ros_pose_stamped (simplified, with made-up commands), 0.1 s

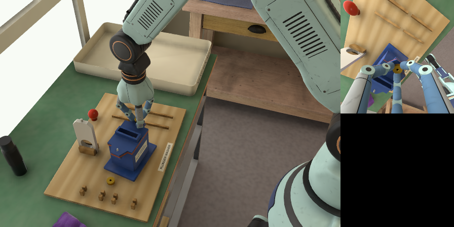R 467 72 126, 0 -1 -100, -93 -37 0, 17, tips 0 -16 145, 15 7 145, -15 9 146. Base. Camera 4 525 814, 42 -55 -72, -79 -62 1
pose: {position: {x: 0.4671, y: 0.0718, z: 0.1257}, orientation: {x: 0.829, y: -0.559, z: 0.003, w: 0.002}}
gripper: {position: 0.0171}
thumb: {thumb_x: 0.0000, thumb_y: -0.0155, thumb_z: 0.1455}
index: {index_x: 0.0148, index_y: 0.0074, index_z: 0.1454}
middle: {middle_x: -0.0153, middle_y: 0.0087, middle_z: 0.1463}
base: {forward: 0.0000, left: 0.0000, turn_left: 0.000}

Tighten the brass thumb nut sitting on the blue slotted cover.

pose: {position: {x: 0.4668, y: 0.0708, z: 0.1257}, orientation: {x: 0.855, y: -0.519, z: 0.004, w: 0.002}}
gripper: {position: 0.0035}
thumb: {thumb_x: 0.0000, thumb_y: -0.0145, thumb_z: 0.1455}
index: {index_x: 0.0148, index_y: 0.0074, index_z: 0.1464}
middle: {middle_x: -0.0143, middle_y: 0.0087, middle_z: 0.1463}
